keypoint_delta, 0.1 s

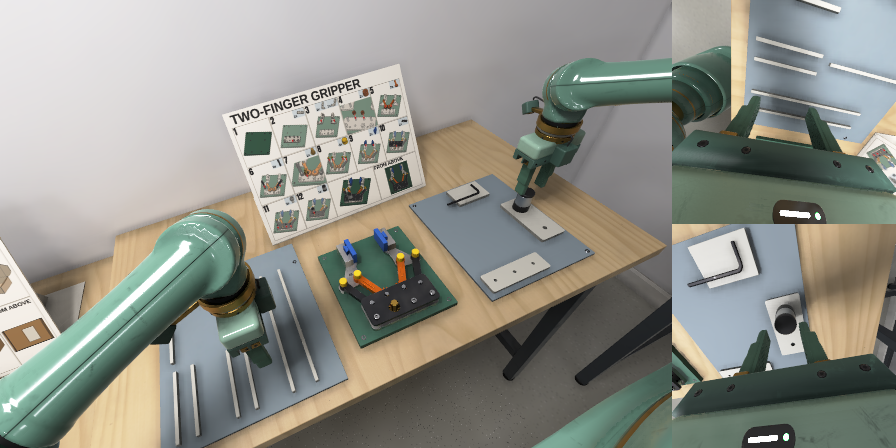R 368 474 533, -1 100 0, 93 1 37, 42. L -165 455 213, -1 100 0, -38 0 92, 64. Base. Camera 556, -7 72 69, 99 10 0

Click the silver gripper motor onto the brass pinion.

R502504501500500501500499502 L500500500 B500500500
